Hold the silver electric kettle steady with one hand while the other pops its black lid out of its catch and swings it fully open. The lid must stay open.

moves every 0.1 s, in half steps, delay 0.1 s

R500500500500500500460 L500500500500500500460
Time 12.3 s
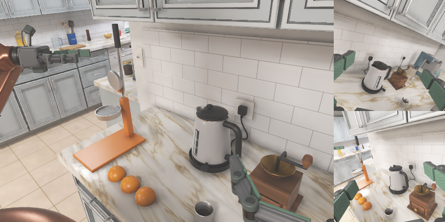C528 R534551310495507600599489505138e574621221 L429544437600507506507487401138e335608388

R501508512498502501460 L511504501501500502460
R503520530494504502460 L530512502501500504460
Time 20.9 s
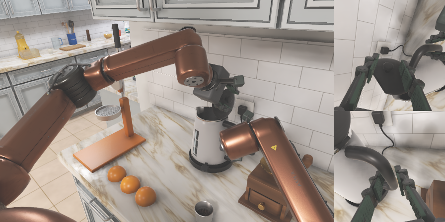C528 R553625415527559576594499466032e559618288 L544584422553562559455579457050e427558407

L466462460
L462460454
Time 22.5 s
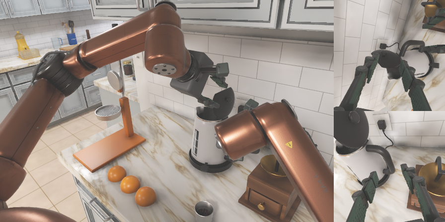C528 R545605392527559576594500466055e566612280 L529569403552562559455579457050e420548405

hold
hold
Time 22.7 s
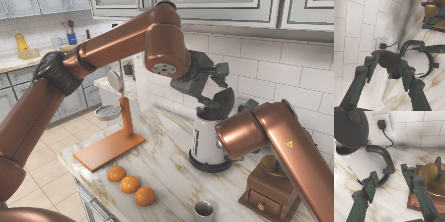C528 R545604392527559576594500466055e566612280 L529569402552562559455579457050e420548405

hold
hold
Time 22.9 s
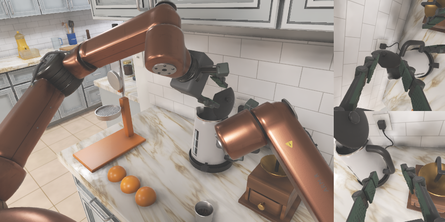C528 R545604392527559576594500466055e566612280 L529569402552562559455579457050e420548405

hold
hold
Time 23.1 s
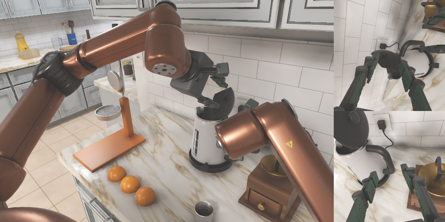C528 R545604392527559576594500466055e566612280 L529569402552562559455579457050e420548405

done
